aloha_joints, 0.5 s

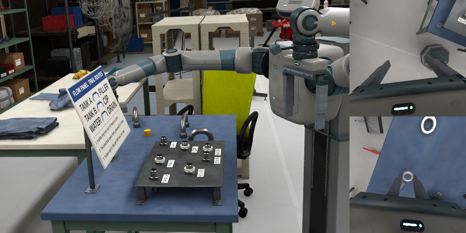R joints 91 46 -102 61 -71 76 105, 731 -411 52, 2 23 -97, -100 6 -1, 37. L joints 2 117 12 107 120 -95 20, 422 530 349, 0 0 -100, 0 -100 0, 128. Torso joints 698. Base. Camera 1170 1549 725, -33 -90 -28, -93 36 -5
[0.042, 2.043, 0.205, 1.859, 2.096, -1.652, 0.352, 1.00, 1.580, 0.801, -1.777, 1.071, -1.246, 1.318, 1.839, 0.29, 0.698, 0.000, 0.000, 0.000]

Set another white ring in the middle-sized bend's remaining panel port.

[0.036, 2.045, 0.207, 1.856, 2.096, -1.650, 0.350, 1.00, 1.662, 1.059, -1.797, 1.682, -1.327, 1.187, 2.303, 0.24, 0.698, 0.000, 0.000, 0.000]
